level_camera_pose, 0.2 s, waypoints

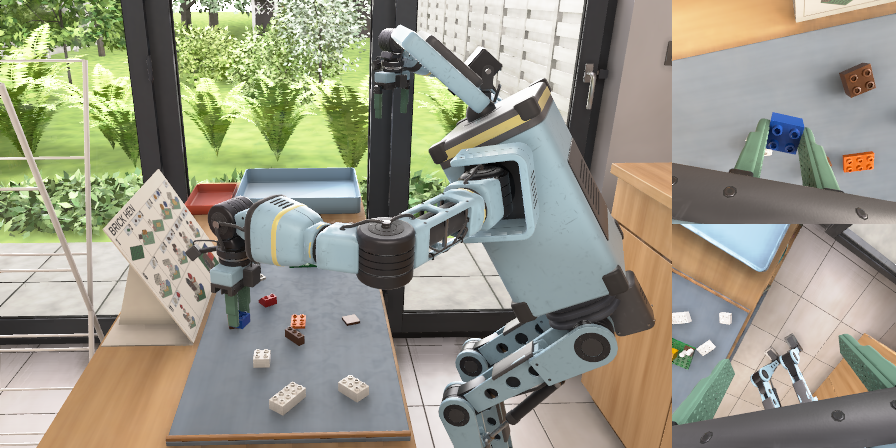R 170 335 1807, 0 100 0, 70 0 71, 110. L -194 596 1024, 0 100 -1, 38 1 93, 31. Base. Camera 1446, 0 36 93, 100 0 0
R543584702500600500570500571110 L452649506500600499538501593031 B500500500

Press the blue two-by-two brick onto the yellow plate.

L454648520500600500532500595022
